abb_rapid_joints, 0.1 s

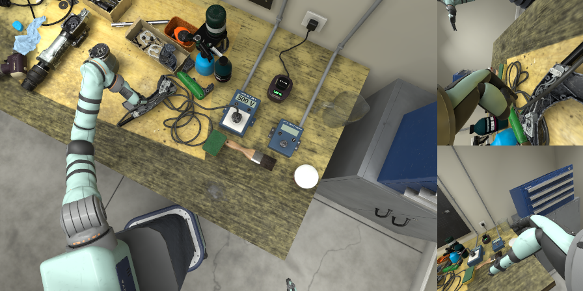R joints 47 46 -7 123 -129 75 -120, 470 -86 345, -3 93 -37, 100 5 3, 81, tips 13 -10 103, 18 89 104, 3 90 105. L joints -10 47 62 89 140 -136 -54, 253 617 105, 44 17 -88, -36 93 0, 0, tips 17 -37 68, 15 -39 104, 5 -37 63. Torso joints 264. Camera 417 192 1098, 5 16 -99, 95 -31 0
T_ROB_R: MoveAbsJ [46.9,45.6,-6.7,122.9,-129.0,74.6,-120.0], vmax, fine, tool0;
T_ROB_R: g_MoveTo 80.6;
T_ROB_R: Set_thumb [12.6,-10.3,103.3];
T_ROB_R: Set_index [17.8,89.0,104.3];
T_ROB_R: Set_middle [3.4,89.6,105.3];
T_ROB_L: MoveAbsJ [-10.0,47.5,62.4,89.5,140.0,-136.3,-54.0], vmax, fine, tool0;
T_ROB_L: g_MoveTo 0.0;
T_ROB_L: Set_thumb [17.4,-36.8,67.7];
T_ROB_L: Set_index [14.6,-39.4,104.3];
T_ROB_L: Set_middle [5.4,-36.9,62.6];
Set_torso [263.8];

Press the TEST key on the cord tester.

T_ROB_R: MoveAbsJ [46.9,45.5,-6.8,122.8,-129.1,74.6,-120.1], vmax, fine, tool0;
T_ROB_L: MoveAbsJ [-12.0,48.3,62.2,89.3,141.1,-136.2,-53.1], vmax, fine, tool0;
T_ROB_L: Set_thumb [18.1,-37.6,68.4];
T_ROB_L: Set_index [14.7,-40.6,105.0];
T_ROB_L: Set_middle [5.4,-36.9,62.5];
